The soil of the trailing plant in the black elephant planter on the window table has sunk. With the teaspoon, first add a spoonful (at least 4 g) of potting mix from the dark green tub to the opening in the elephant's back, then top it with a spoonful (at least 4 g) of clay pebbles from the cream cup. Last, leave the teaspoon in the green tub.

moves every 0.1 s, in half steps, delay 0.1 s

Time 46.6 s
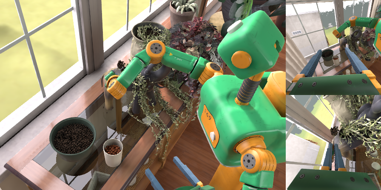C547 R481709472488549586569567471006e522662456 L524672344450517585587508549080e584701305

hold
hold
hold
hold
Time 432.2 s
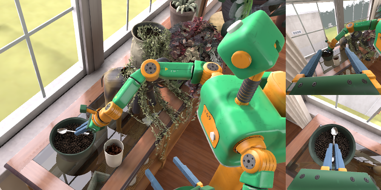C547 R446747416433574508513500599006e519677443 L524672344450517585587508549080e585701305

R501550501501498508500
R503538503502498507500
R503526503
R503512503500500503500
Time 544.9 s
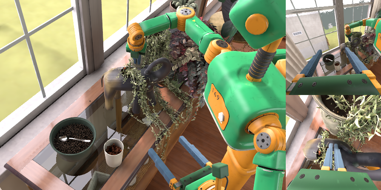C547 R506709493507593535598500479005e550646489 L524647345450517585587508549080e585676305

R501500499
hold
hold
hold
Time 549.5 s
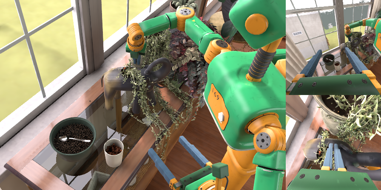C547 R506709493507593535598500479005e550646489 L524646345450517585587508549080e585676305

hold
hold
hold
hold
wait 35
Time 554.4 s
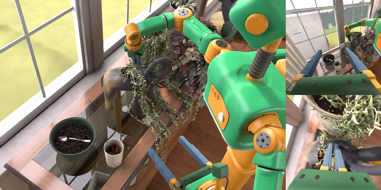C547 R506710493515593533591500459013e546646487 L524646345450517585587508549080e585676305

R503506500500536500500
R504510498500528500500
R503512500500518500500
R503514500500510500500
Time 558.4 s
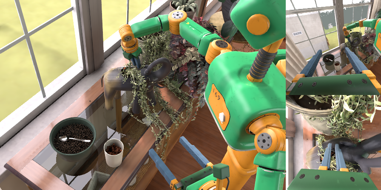C547 R506714493522593529580500440012e542647484 L525646344450517585587508549080e585676305

hold
hold
hold
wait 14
R503512500
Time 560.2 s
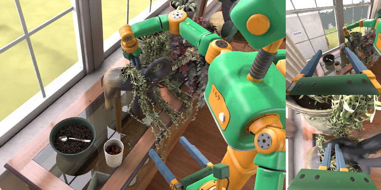C547 R506714493522593529580500440012e542647484 L525646344450517585587508549080e585676305

R503506500
R503500500
R503496500
R503494500
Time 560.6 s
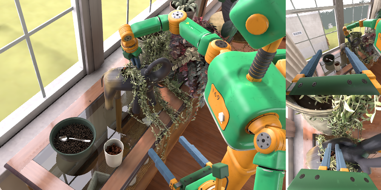C547 R506714493522593529580499440013e543647484 L524646345450517585587508549080e585676305

R504494498
hold
hold
hold
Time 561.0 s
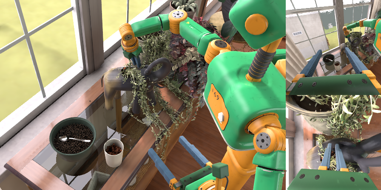C547 R506713493522593529580500440013e543647485 L524646345450517585587508549080e585676305

hold
hold
hold
hold
hold
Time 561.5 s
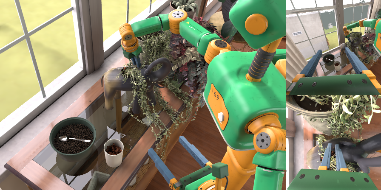C547 R506713493522593529580500440013e543647485 L524646345450517585587508549080e585676305

hold
hold
hold
hold
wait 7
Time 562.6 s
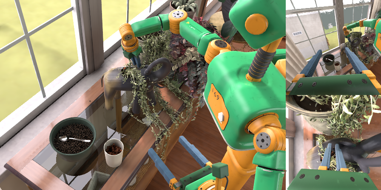C547 R506713493522593529580500440013e543647485 L524646345450517585587508549080e585676305

hold
hold
hold
hold
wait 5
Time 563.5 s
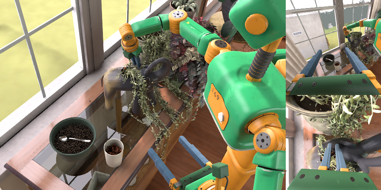C547 R506713493522593529580500440013e543647485 L524646345450517585587508549080e585676305

hold
hold
hold
hold
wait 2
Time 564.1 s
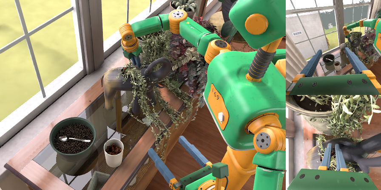C547 R506713493522593529580500440013e543647485 L524646345450517585587508549080e585676305

hold
hold
hold
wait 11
R501480499501498501500
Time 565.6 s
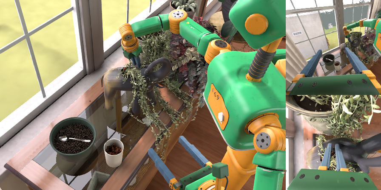C547 R506713493522593529580500440013e543647485 L524646345450517585587508549080e585676305

R501462499501494501500e503484503 Le501500499
R501450496500492500500
R497446492500488500516
R483450474500480500500
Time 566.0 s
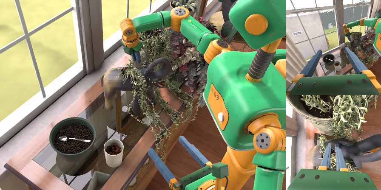C547 R505703492519593530583501445014e544644485 L524646345450517585587508549080e585676305

R468460458501470499534
R455466442501464499500
R449472434501462499520
R448474432500462500500
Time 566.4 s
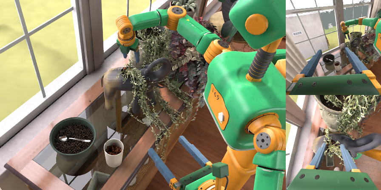C547 R497696481512593535594500466068e537641480 L524646345450517585587508549080e585676305

R449478434500462500512
R455482442501466501500
R468486455501474501500
R483492474499486501500
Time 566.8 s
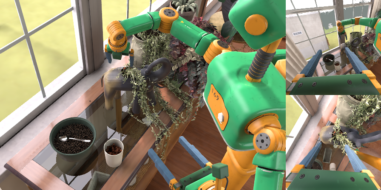C547 R487692469504592538599500489080e530638472 L524646345450517585587508549080e585676305

hold
hold
hold
hold
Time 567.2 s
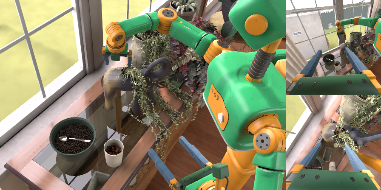C547 R486692468503593537600500491080e529638471 L524646345450517585587508549080e585676305

hold
hold
R504500501
hold
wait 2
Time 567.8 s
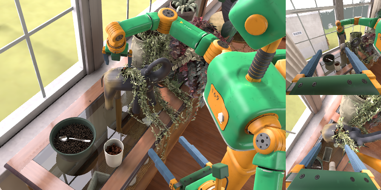C547 R486692468503593537600500491080e530638471 L524646345450517585587508549080e585676305

hold
hold
hold
hold
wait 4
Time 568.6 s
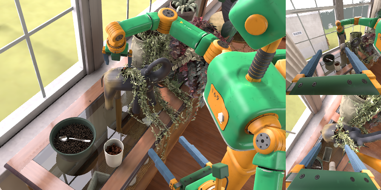C547 R486692468503593537600500491080e530638471 L524646345450517585587508549080e585676305

hold
hold
hold
hold
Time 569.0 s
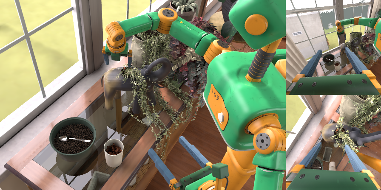C547 R486692468503593537600500491080e530638471 L524646345450517585587508549080e585676305

hold
hold
hold
hold
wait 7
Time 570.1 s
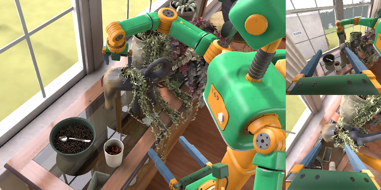C547 R486692468503593537600500491080e530638471 L524646345450517585587508549080e585676305

hold
hold
hold
hold
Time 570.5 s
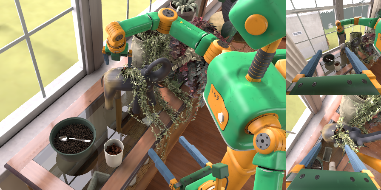C547 R486692468503593537600500491080e530638471 L524646345450517585587508549080e585676305

done
